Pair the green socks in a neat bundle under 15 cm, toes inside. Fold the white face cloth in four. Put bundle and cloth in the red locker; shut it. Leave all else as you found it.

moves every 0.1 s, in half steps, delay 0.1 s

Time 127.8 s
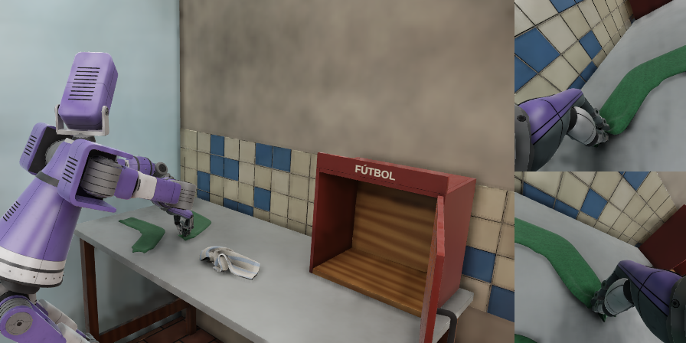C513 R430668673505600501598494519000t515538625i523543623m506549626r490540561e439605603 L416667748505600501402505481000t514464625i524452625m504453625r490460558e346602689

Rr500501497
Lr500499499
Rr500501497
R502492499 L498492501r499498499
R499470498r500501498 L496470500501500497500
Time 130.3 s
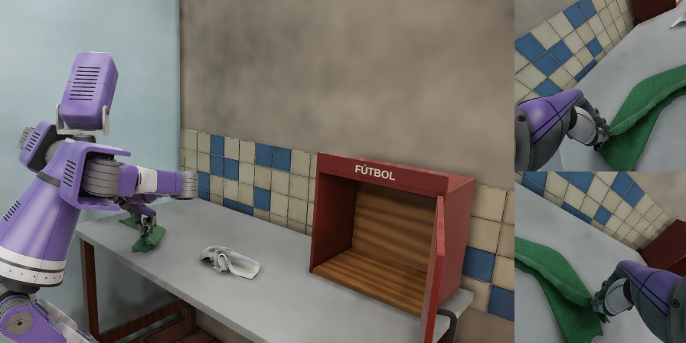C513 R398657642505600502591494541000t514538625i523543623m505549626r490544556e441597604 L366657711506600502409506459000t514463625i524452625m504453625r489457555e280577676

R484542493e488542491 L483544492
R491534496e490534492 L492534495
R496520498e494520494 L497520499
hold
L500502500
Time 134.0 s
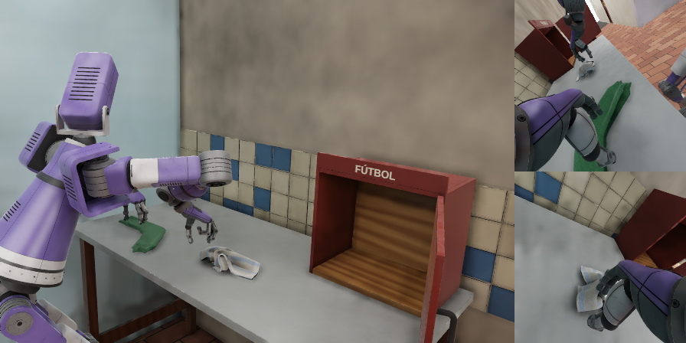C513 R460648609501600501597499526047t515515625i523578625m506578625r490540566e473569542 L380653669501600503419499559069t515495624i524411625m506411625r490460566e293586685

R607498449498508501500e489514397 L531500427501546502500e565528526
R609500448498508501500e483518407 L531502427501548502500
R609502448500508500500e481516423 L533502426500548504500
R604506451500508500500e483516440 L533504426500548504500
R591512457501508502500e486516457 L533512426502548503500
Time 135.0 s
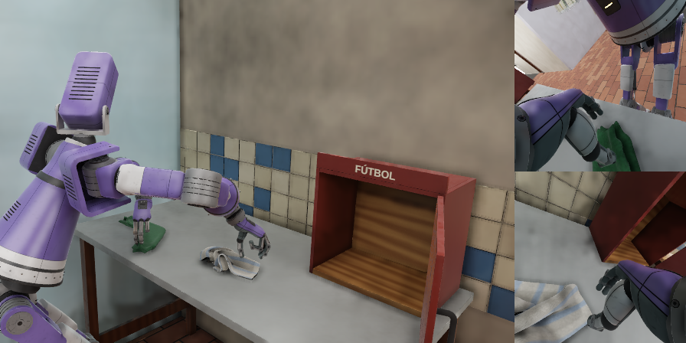C513 R500651590498600500599502515047t515515625i523578625m506578625r490540566e468574516 L395658635499600505486495599069t515495624i524411625m506411625r490460566e331601691

L500500500
hold
L500502500t500497500i500503500m500503500
L500516500t500495500i500506500m500505500
L500530500t500495500
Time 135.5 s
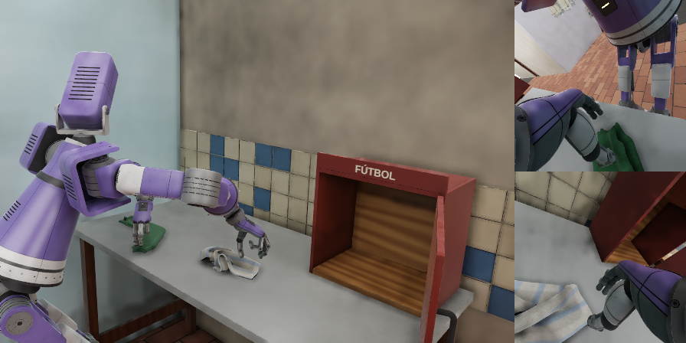C513 R500651590498600500599502515047t515515625i523578625m506578625r490540566e468574516 L395659635499600506487494599067t515494624i524413625m506412625r490460566e331602691

L498536501498498501500t500495500i500505500m500505500
L500536500t500495500i500505500m500505500
L500530500i500505500m500505500
L499522498t499496500i500505500m500505500
L499512503t499496500i500505500m500505500
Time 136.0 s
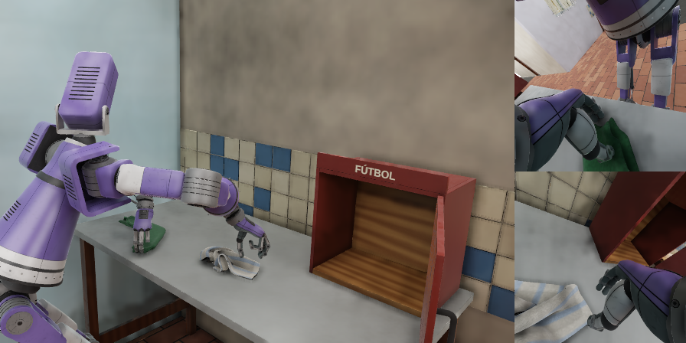C513 R500651590498600500599502515047t515515625i523578625m506578625r490540566e468574516 L395667635499600505486495599053t516488624i524420625m506419626r490460566e331605690

L500506507t500496500i500505500m500505500
L499506510t500496500i500505500
L499506510t500496500i500505500m500505500
R500500500 L499506510t500496500m500505500
L497506511502500499500t500496500i500505500m500505500
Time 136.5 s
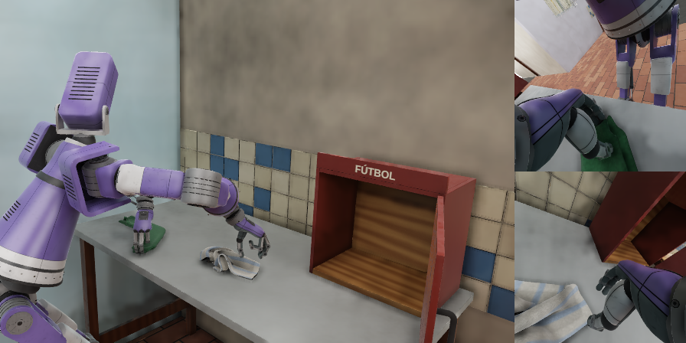C513 R500651590498600500599502515047t515515625i523578625m506578625r490540566e468574516 L394668636499600504486496599042t515483624i524425625m506427625r490460566e330605690

L497506511t500496500i500505500m500505500
L497506511t500496500i500505500m500505500
L499508510t500496500i500506500m500505500
L499508510t500496500i500506500m500505500
L497508511i499507499m500505500
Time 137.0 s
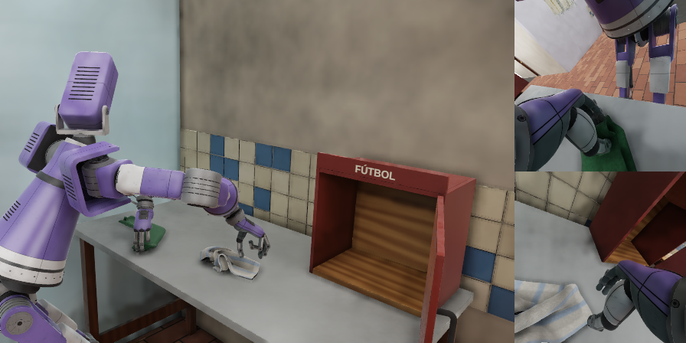C513 R500651590498600500599502515047t515515625i523578625m506578625r490540566e468574516 L394668637499600504486496599031t515477624i524428626m506434625r490460566e329605690

L497508511t499496500i499507499m500505500
L497508511t499497500i500507499m500505500
L499506510t500498501i500504500m500505500
L499506510t500499501i500504500m500505500
L499506510t500499501i500504500m500505500
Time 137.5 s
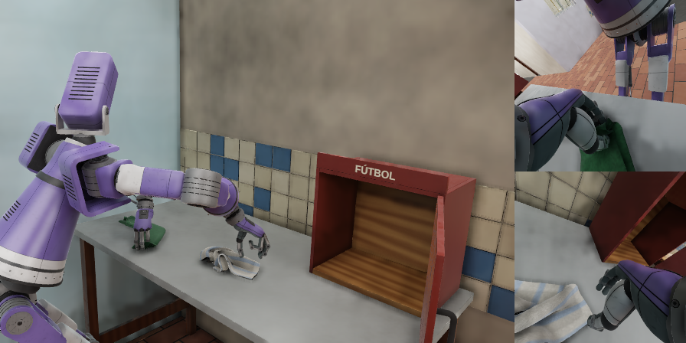C513 R500651590498600500599502515047t515515625i523578625m506578625r490540566e468574516 L394668639500600505486495599014t515469624i524437625m506442625r490460566e328604690

L498506508t500498501i500504500m500505500
L498506508t500498501i500504500m500505500
L499506510t500498501i500504500m500505500
L499506510t500497500i500505500m500506499
Lt499497500i500505500m500507499
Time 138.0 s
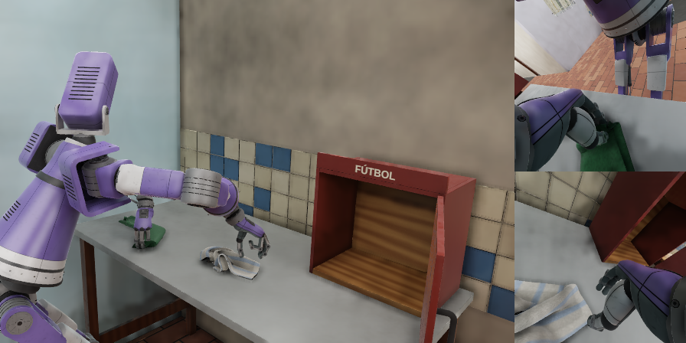C513 R500651590498600500599502515047t515515625i523578625m506578625r490540566e468574516 L394668641500600505486495599003t516463624i524442626m506447626r490460566e328604690

Lt499496500i500506500m500503499
Lt499500500i499507499
Li499508499
Lt500498499m500503498
Lt501487496i498507497m499508496r500499498
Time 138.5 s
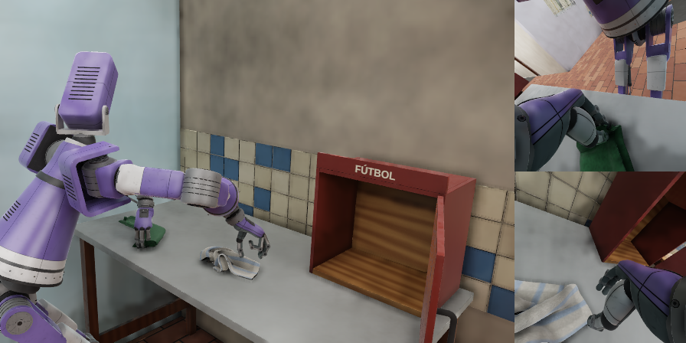C513 R500651590498600500599502515047t515515625i523578625m506578625r490540566e468574516 L394667641500600505486495599002t515464625i525447626m506448627r490460566e327604690

Lt502477491i496511495m499513493r500500497
Lt503469487i495515493m498516491
Lr500500497
Lt503470487r500500497
L500496507499500498500r500500497
